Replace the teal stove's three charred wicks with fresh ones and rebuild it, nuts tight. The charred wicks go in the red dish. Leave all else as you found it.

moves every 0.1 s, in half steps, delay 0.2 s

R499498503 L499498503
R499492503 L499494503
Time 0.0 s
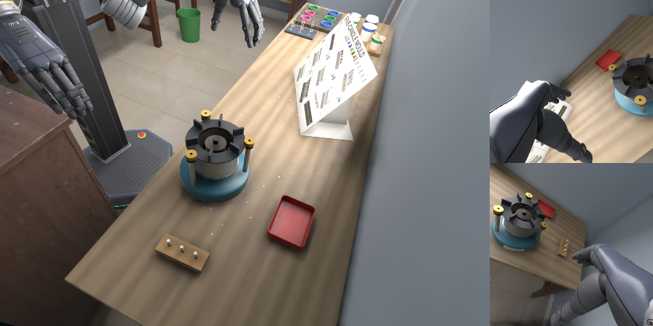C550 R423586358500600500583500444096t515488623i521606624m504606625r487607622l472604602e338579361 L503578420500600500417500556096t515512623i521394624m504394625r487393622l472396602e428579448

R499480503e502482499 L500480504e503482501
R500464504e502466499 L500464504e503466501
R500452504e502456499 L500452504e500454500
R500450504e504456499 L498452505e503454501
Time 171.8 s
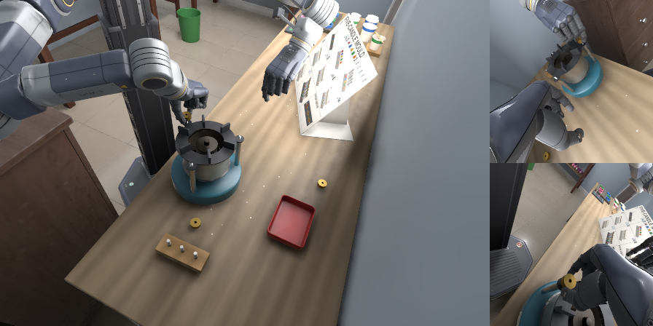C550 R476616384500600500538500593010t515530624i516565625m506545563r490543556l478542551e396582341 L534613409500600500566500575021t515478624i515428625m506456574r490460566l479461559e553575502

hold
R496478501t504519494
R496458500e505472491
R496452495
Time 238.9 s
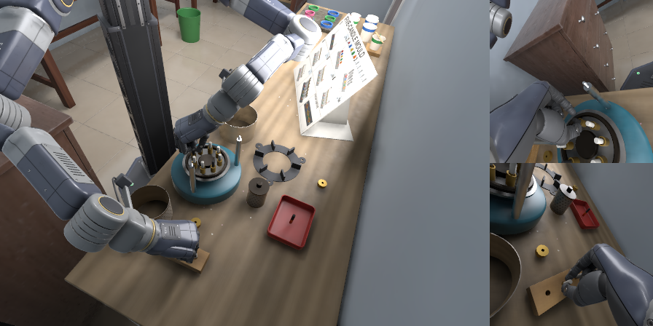C550 R481650309500600500596500527000t516536624i517555626m506544569r490541561l479540556e395590344 L481633370500600500600500510007t515469625i515437626m506456574r490460566l479461559e548583434

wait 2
Lt500494500i501507500
hold
Lt500494500i501508500
Lt500495499i501507499
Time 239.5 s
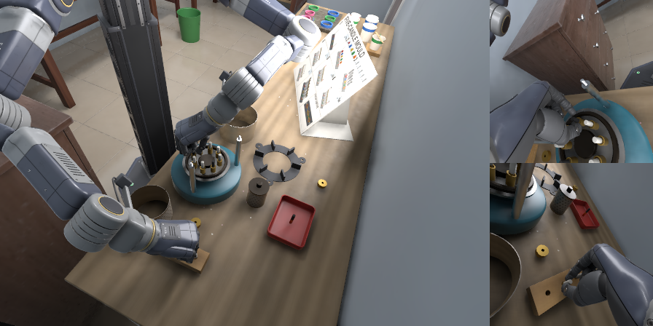C550 R481650309500600500596500527000t516536624i517555626m506544569r490541561l479540556e395590344 L481634370500600500600500510005t515467625i515438626m506456574r490460566l479461559e548584434

Rt499504499 Lt501497499i501505498
Lt501496498i501505498m500500498r500499498l500500498
Lm500500497
Lt500496499i500504499m500500497r500500497l500500498
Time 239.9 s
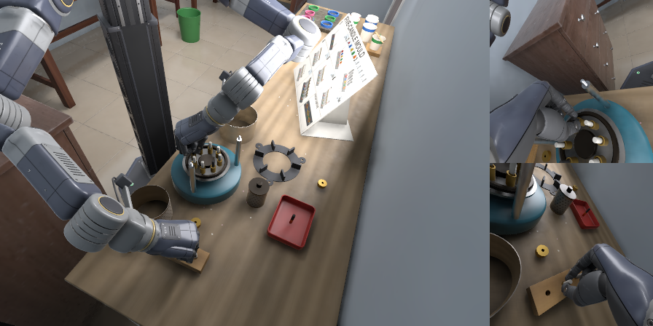C550 R481650309500600500596500527000t516536624i517555626m506544569r490541561l479540556e395590344 L481634370500600500600500510000t515464625i516444626m506456574r490460566l479461559e548584434

Lm500500497r500500498l500499498
hold
hold
Rt501503499
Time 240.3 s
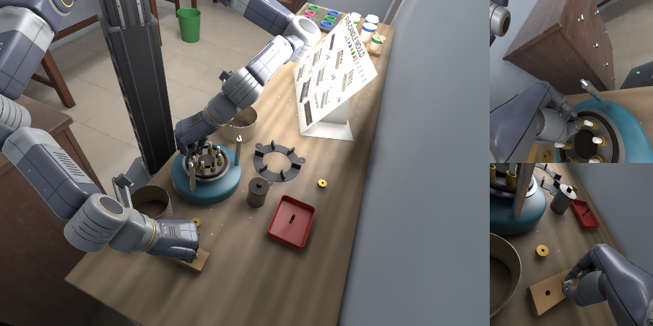C550 R481650309500600500596500527000t515536624i517555626m506544569r490541561l479540556e395590344 L481634370500600500600500510000t515464624i516444626m506456571r490460563l479461557e548584434

hold
L501500502
hold
hold
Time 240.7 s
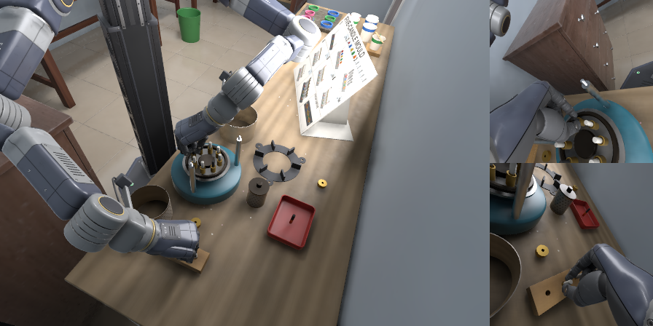C550 R481650309500600500596500527000t515535624i517555626m506544569r490541561l479540556e395590344 L481634370500600500600500510000t515464625i516444626m506456570r490459562l479460556e548584434

hold
R499482503 L499482503
R499464503 L499464503
R499444503 L500450504e506472493
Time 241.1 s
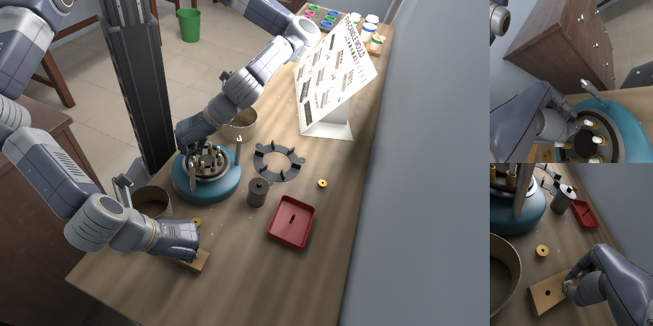C550 R481650309500600500596500527000t515535624i517555626m506544569r490541561l479540556e395590344 L481634370500600500600500510000t515464625i516444626m506456570r490459562l479460556e548584434

R500426504 L503444501500498500500e509466494
R500412506 L512448493500490500500
R500402511e494454485 L526460483500482500500
R500400522500498500500e490450487 L544476474500472500500
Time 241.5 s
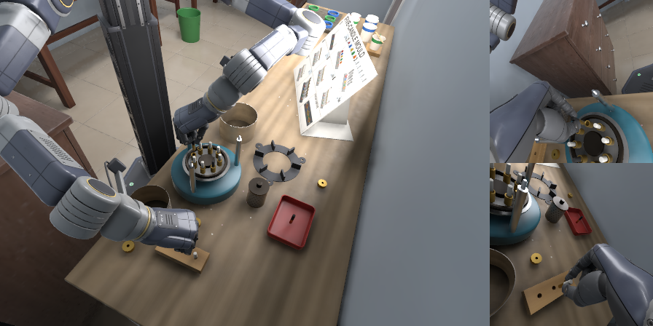C550 R481636309500600500596500527000t515535624i517555626m506544569r490541561l479540556e393585342 L481623369500600500599500512000t515464625i516444626m506456570r490459562l479460556e549578433

R499402530500496500500e489452489 L555486465500466500500
R500410545 L558492462500464500500
R500420560500498500500 L556494463500462500500
R500436575500496500500 L553498466500462500500
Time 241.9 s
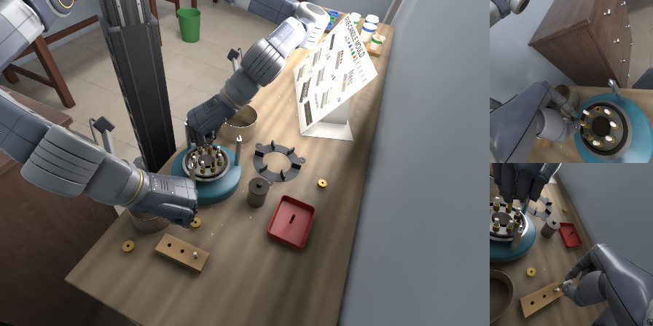C550 R481615314500600499596500529000t515535624i517555626m506544569r490541561l479540556e390575339 L491618363500600500594500533000t515464625i516444626m506456570r490459562l479460556e552575436

R499450586e483480500 L550500468497464499500e507492512
R499468595503498501500e484484502 L550500468497464499500e507486508
R498484600503496501500e484492502 L548500468500464500500
R499498601e488502503 L548502470500464500500
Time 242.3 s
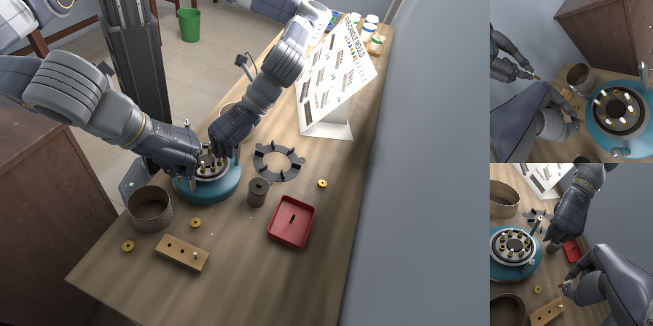C550 R481602331500600499595500531000t515535624i517555626m506544569r490541561l479540556e385569339 L503618355500600500582500558000t515464625i516444626m506456570r490459562l479460556e554574439

R501508601500498500500e496504501 L547504471499464498500
R500522599500498500500e496510501 L546504469499462498500
R499532595502496499500e503512501 L544504470500462500500
R499546580 L544506470500464500500
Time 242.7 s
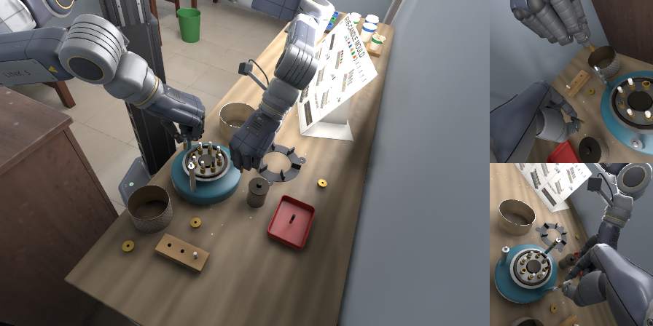C550 R481602353500600499595501532000t515535624i517555626m506544569r490541561l479540556e382568339 L514619347500600500562500578000t515464625i516444626m506456570r490459562l479460556e555571440

R500558560500498500500 L546506469497464499500
R499560537 L546508469497464499500
R499556520 L546510469500464500500
R497548510 L546514469500464500500
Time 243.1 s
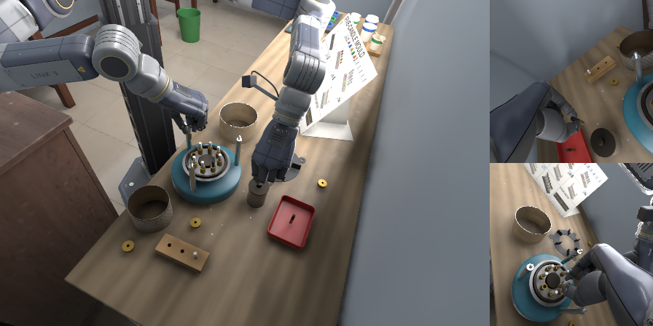C550 R481614368499600500594501534000t515535624i517555626m506544569r490541561l479540556e383572340 L524620340500600500538500593000t515464625i516444626m506456570r490459562l479460556e555570439

R497536503499498498500e496516506 L546516469499464498500e492492480
R498518501 L546520469499464498500e489492478
L547526471499462498500
L545538472500462500500
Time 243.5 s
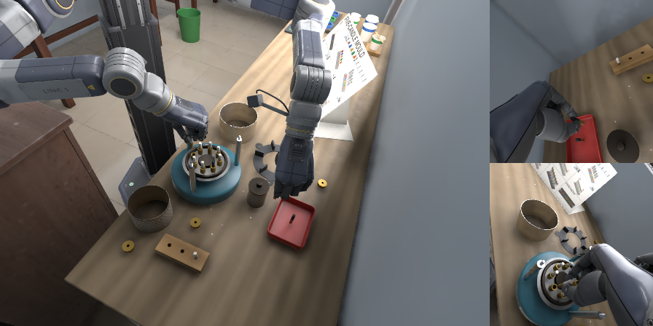C550 R481623370500600500594500535000t515535624i517555626m506544569r490541561l479540556e382578341 L535624333500600500511500599000t515464625i516444626m506456570r490459562l479460556e553569436

L541546473500464500500
L529560482499468498500
L517568489497472499500e480524478
L507568495499482498500e480528482
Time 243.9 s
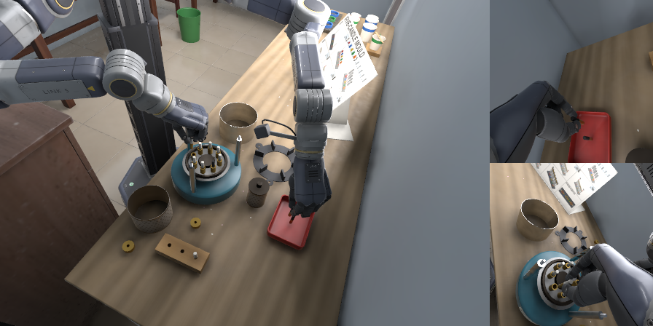C550 R481623370500600500594500535000t515535624i517555626m506544569r490541561l479540556e382578341 L544633327500600501483499599000t515464625i516444626m506456570r490459562l479460556e550570431

L501558502e484528487
L497546503e487522490
L499532503
L499516503
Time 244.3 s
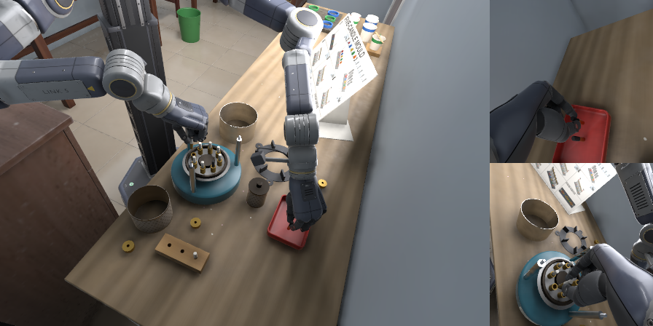C550 R481623370500600500594500535000t515535624i517555626m506544569r490541561l479540556e382578341 L546648325500600501473500596000t515464625i516444626m506456570r490459562l479460556e546576427

hold
hold
hold
hold
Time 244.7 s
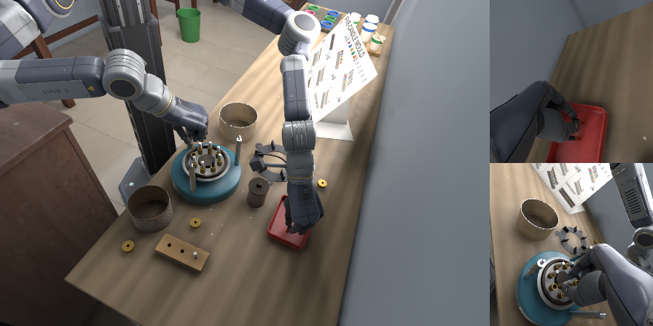C550 R481623370500600500594500535000t515535624i517555626m506544569r490541561l479540556e382578341 L546651325500600500473500596000t515464625i516444626m506456570r490459562l479460556e545578427

R501500502
hold
hold
R499500503
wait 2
R501508502
R503516503
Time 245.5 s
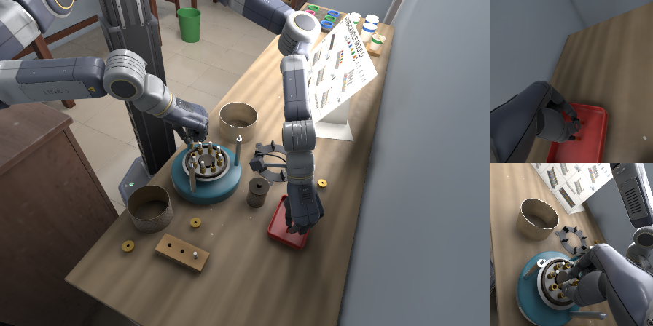C550 R481623370500600500594500535000t515535624i517555626m506544569r490541561l479540556e382578341 L546651325501600500473500596000t515464625i516444626m506456570r490459562l479460556e545578427

R503520503
R501518504
R499518503
R499520503
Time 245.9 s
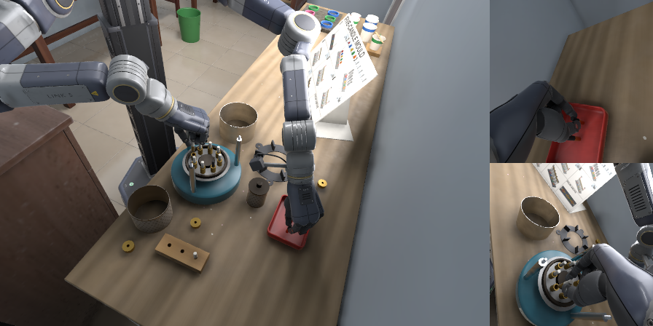C550 R481626370500600500594500535000t515535624i517555626m506544569r490541561l479540556e382580342 L546651325501600500473500596000t515464625i516444626m506456570r490459562l479460556e545578427

R499520503
R498518501
R498518501
R498518501
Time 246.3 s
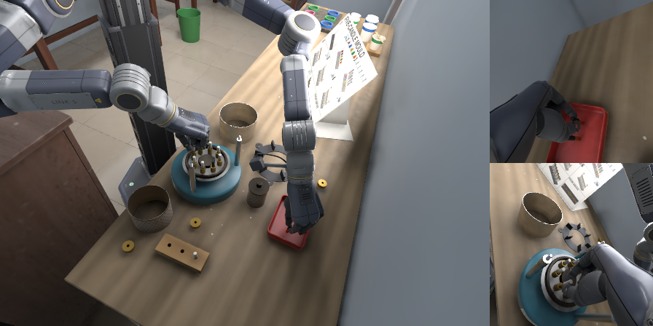C550 R481631370500600500594500535000t515535624i517555626m506544569r490541561l479540556e382583343 L546651325501600500473500596000t515464625i516444626m506456570r490459562l479460556e545578427

R499510503
hold
hold
Rt501502499i500498499 Lt500498499i500502499
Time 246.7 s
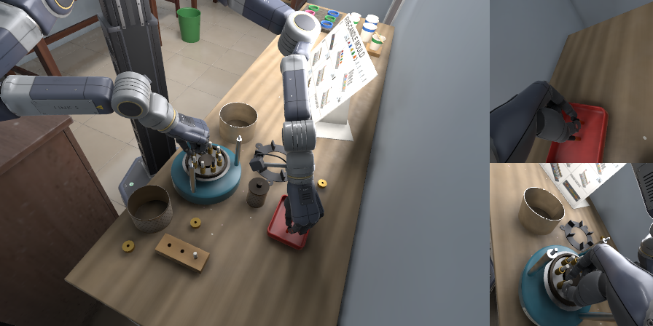C550 R481634370500600500594500535000t515535624i517555626m506544569r490541561l479540556e382585343 L546651325501600500473500596000t515464625i516444626m506456570r490459562l479460556e545578427

Rt500501500i500499500 Lt500499500i500501500
Rt500499500i500502500 Lt500502500i500498500
Rt500497500i500503500 Lt500503500i500497500
Rt500496500i500504500 Lt500504500i499496500
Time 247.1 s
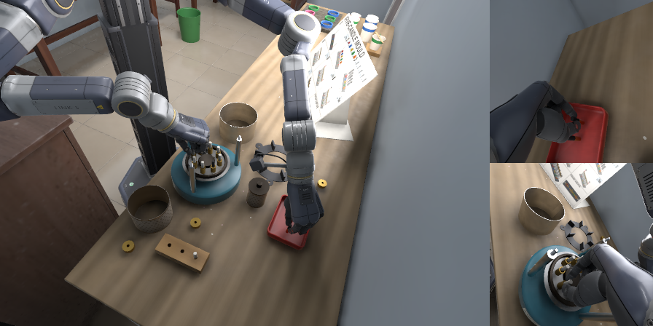C550 R481634370500600500594500535000t515535624i516555626m506544569r490541561l479540556e382585343 L546651325501600500473500596000t515464625i516444626m506456570r490459562l479460556e545578427

R499496503t500495500i499507500m500500501r500500501l500500501 L499496503t500505500i499493500m500500501r500500501l500500501
R499482503t500498500m500500502r500500502l500500502 L499482503t500503500i499495500m500500502r500500502l500500502
R498464501i499503499m500499503r500499503e505476491 L499462503t500501500m500500502
R500446500m500499503r500499503l500500502e508466488 L499442503498502501500i500500499m500500502r500500502
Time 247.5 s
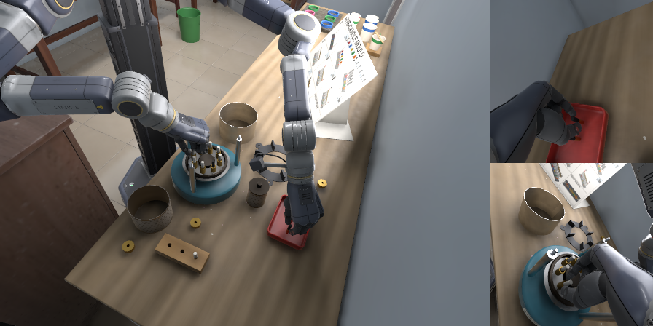C550 R481634370500600500594500535006t515531624i516560626m506544570r490541562l479540556e382585343 L546651325501600500473500596006t515468625i515439626m506456570r490459562l479460556e545578427

R500434494500502500500m500500502e506466489 L498426507500508500500m500500502l500500501
R503434475500506500500m500500502l500499501e503468490 L498418516500514500500r500500502
R505442453500508500500e502472493 L496416527500518500500m500501501l500501501
R507456431500510500500l500499501e500480496 L493420543500522500500
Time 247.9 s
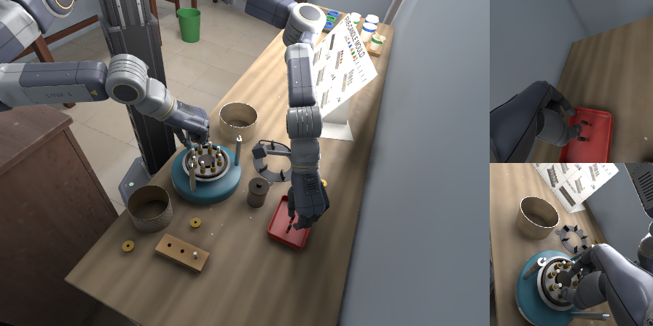C550 R481624369500600500594500535007t515530624i515563625m507543573r491540565l479540559e382578341 L546639326501600500475500597008t515470625i515438625m507456573r490459565l478460558e548573429

R509470413500510500500r500500501e503488497 L490428558501526502500
R511480403500512500500e509490496 L490440573501528502500
R511488401500512500500e517492495 L488448584501530502500
R511496401500512500500e517496495 L486456591500530500500
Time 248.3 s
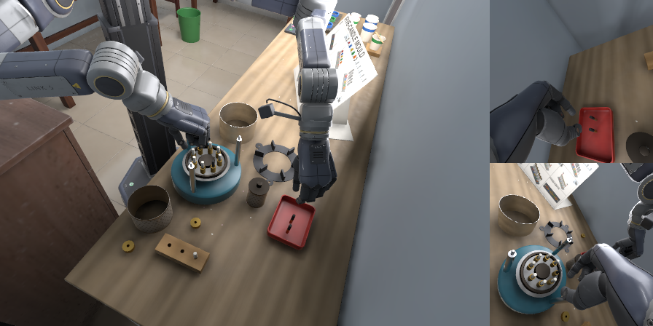C550 R483614354500600500596500528008t515530624i515563625m507543574r491540566l479539560e382574340 L545622334501600500492500600007t515469625i515438625m507457574r490459566l478461559e555565438

R511502401498514501500 L486466596502532499500
R511510403498514501500 L485474598503532501500
R510522406498514501500 L484482601501532502500e509514583
R509540413500514500500 L484488601501532502500e504512580
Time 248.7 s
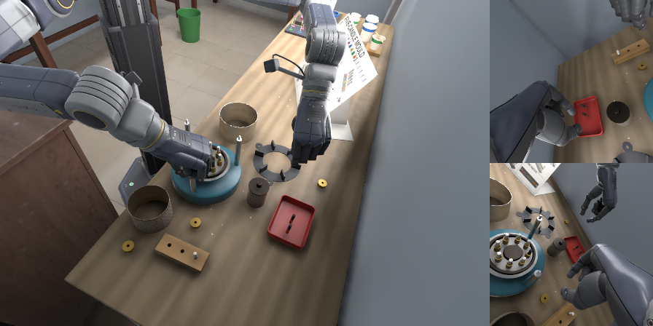C550 R486612332500600500598500518008t515530624i515563625m507543574r491540566l479539560e386572339 L542612354501600500514500599007t515469625i515438625m507457574r490459566l478461559e561563456

R508554422499512498500 L486490600501532502500e498516576
R506566440497510499500 L486494600501532502500e492518574
R503574458498510501500 L484496601501530502500
R501572476498510501500 L483500599503528501500
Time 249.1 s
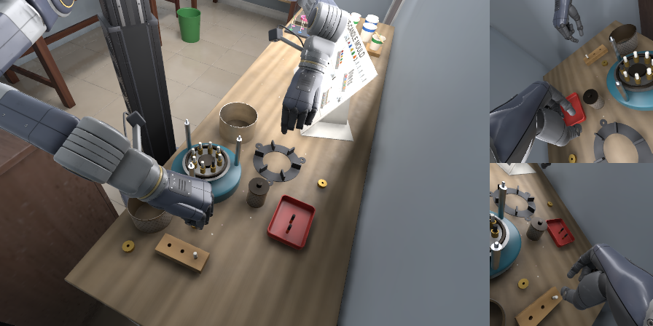C550 R488621313500600501600500509008t515530624i515563625m507543574r491540566l479539560e392576339 L539609375501600499538500593007t515469625i515438625m507457574r490459566l478461559e561566475

R500564489497508499500e509526507 L485504594503526501500
R499552496 L486508585501522502500
R497538499 L488512573501518502500e477516552
R499520503 L491520555503514501500
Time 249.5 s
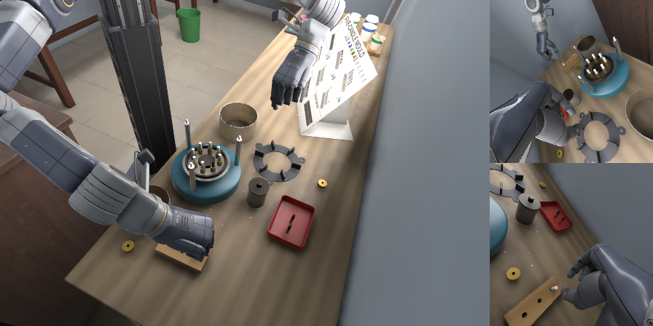C550 R489636306500600500600500502008t515530624i515563625m507543574r491540566l479539560e396582341 L536609396501600500557500582007t515469625i515438625m507457574r490459566l478461559e558571492

R498506501 L493524537502510499500
L494516517500506500500
L498506505
hold
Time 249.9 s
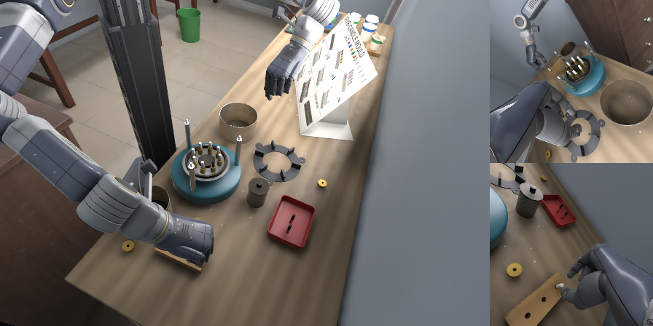C550 R489642306500600500600500502008t515530624i515563625m507543574r491540566l479539560e397585341 L534613409500600500565500576007t515469625i515438625m507457574r490459566l478461559e553575502

hold
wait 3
R496496501
hold
hold
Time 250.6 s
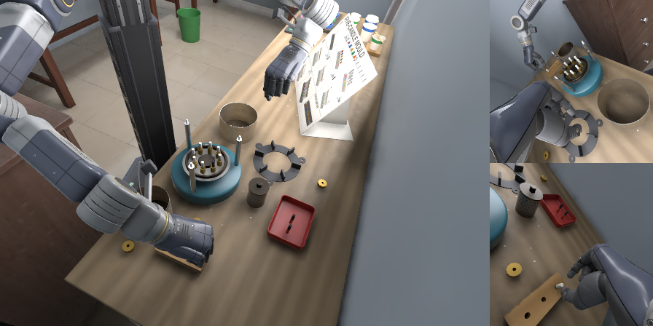C550 R489642306500600500600500501008t515530624i515563625m507543574r491540566l479539560e397585341 L534614409500600500566500575007t515469625i515438625m507457574r490459566l478461559e552576503

hold
R498512501
R498522501500502500500
R499528503
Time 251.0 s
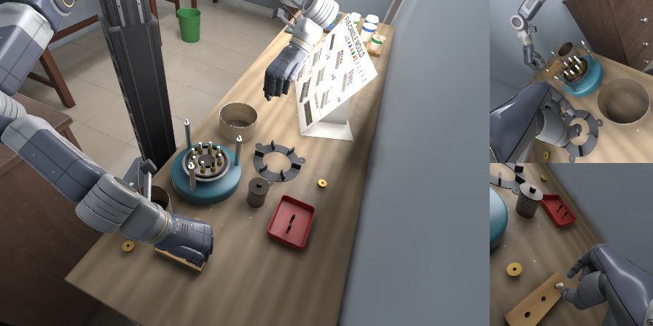C550 R489642306500600500600500501008t515530624i515563625m507543574r491540566l479539560e396585341 L534614409500600500566500575007t515469625i515438625m507457574r490459566l478461559e552576503

R499526503
R498522501
R498518501
R499510503
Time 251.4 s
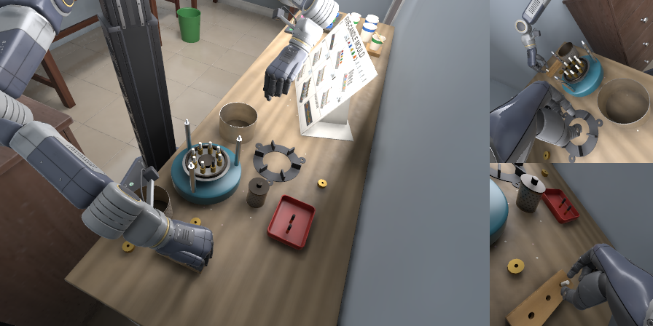C550 R489648305500600500600500501008t515530624i515563625m507543574r491540566l479539560e397588343 L534614409500600500566500575007t515469625i515438625m507457574r490459566l478461559e552576503

hold
hold
Rt500503500i500497500
Rt500504500
Rt500504500i501496500
